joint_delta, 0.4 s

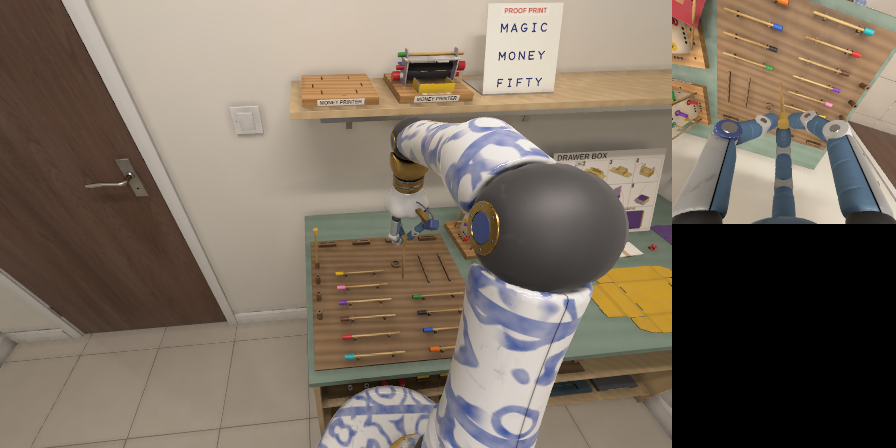R joints 8 14 9 98 -9 67 -75, 499 -24 1077, 3 -10 -99, 17 98 -9, 9, tips 0 -15 146, 13 6 146, -7 3 146. Torso joints 534. Base. Head -2 43. Camera 23 149 1563, 73 -2 -68, -3 -100 0

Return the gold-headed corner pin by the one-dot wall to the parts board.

R431569533421515529586491t500512494i490489493m506495496 E500500
